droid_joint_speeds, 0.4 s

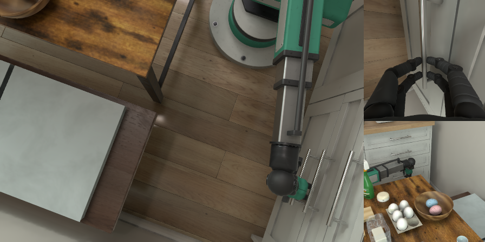R joints -13 54 134 32 -83 -79, 703 277 225, 0 53 -85, 0 85 53, 6, tips 18 -11 145, 18 11 146, -18 11 146, -18 -11 147. Torso joints 289. Camera 698 -140 1213, -7 -3 -100, -35 94 0

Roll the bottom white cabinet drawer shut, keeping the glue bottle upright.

[0.03, 0.000, -0.001, 0.06, -0.02, -0.03, 0.90, 0.000, -0.045, 0.016, 0.000, 0.065, 0.029, 0.000, 0.065, 0.029, 0.000, -0.072, 0.033, 0.000]
